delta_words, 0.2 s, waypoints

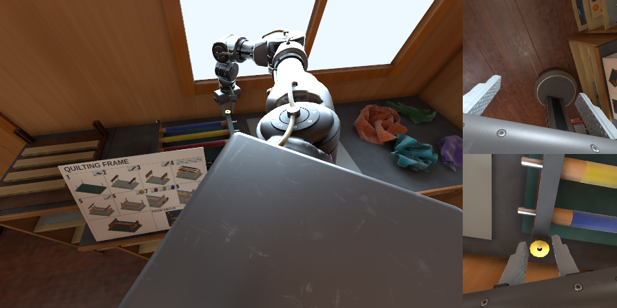R -18 571 693, 0 100 0, -85 0 -53, 35. L -585 283 -161, 0 100 0, 44 0 90, 110. Base. Head -64 53. Camera 700, 0 80 61, 100 0 0

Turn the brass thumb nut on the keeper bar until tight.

R right 0 ccw 29 L right 0 B500500500
